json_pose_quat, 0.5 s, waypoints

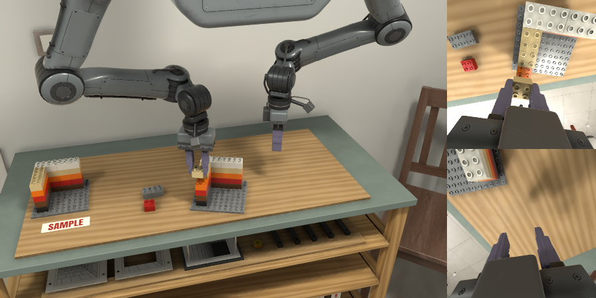R 183 -169 152, 0 0 -100, 92 -38 0, 47. L 116 94 146, 0 -1 -100, -42 -91 1, 31. Base. Camera -861 287 787, 83 -23 -50, -27 -96 -1
{"right": {"position": [0.183, -0.169, 0.152], "rotation": [0.000, -0.831, -0.556, -0.002], "gripper": 0.047}, "left": {"position": [0.116, 0.094, 0.146], "rotation": [0.003, 0.977, -0.214, -0.001], "gripper": 0.031}, "base": [0.000, 0.000, 0.000]}

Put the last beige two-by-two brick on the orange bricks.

{"left": {"position": [0.124, 0.086, 0.145], "rotation": [0.000, 0.981, -0.194, 0.001], "gripper": 0.000}}
